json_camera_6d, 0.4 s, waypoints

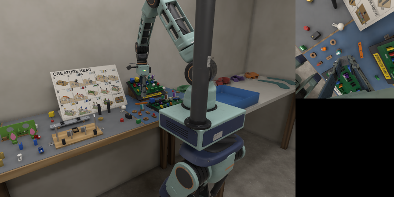R -28 -35 1148, 3 94 33, -29 -31 91, 24. Base. Camera 448, -3 -94 -33
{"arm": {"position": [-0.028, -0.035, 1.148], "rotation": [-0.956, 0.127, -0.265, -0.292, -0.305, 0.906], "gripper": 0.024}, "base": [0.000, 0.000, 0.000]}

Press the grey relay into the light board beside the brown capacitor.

{"arm": {"position": [0.072, -0.058, 1.210], "rotation": [-0.857, 0.198, -0.475, -0.514, -0.266, 0.815], "gripper": 0.000}, "base": [0.000, 0.000, 0.000]}
